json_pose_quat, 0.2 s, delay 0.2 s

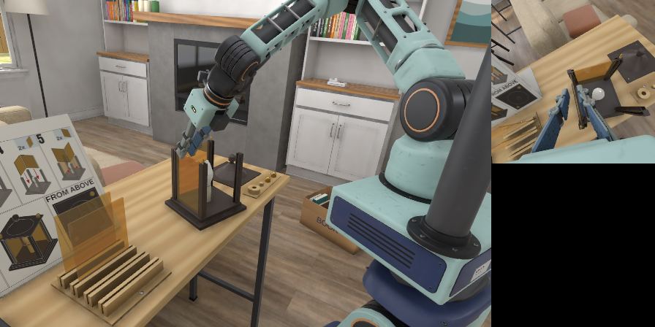R 453 299 994, 54 14 -83, 24 -97 -1, 20. Base. Camera -228 571 1277, 77 -51 -39, -52 -85 8
{"arm": {"position": [0.453, 0.299, 0.994], "rotation": [0.040, -0.950, -0.113, -0.289], "gripper": 0.020}, "base": [0.000, 0.000, 0.000]}

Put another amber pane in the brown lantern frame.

{"arm": {"position": [0.437, 0.326, 1.034], "rotation": [0.072, -0.928, -0.228, -0.284]}}
